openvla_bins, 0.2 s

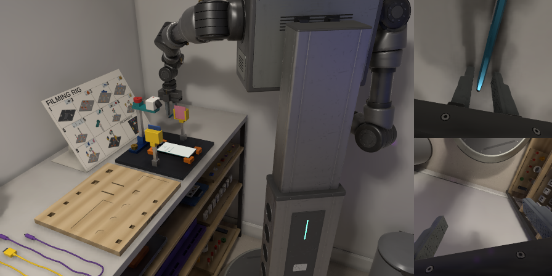R 384 -13 1388, 2 86 51, -99 7 -8, 110. L -178 -125 1671, 2 88 48, 93 17 -34, 26. Base. Camera 703, -2 -88 -48

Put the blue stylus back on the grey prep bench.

128 128 128 128 128 128 255 129 108 116 128 128 128 60 128 128 128
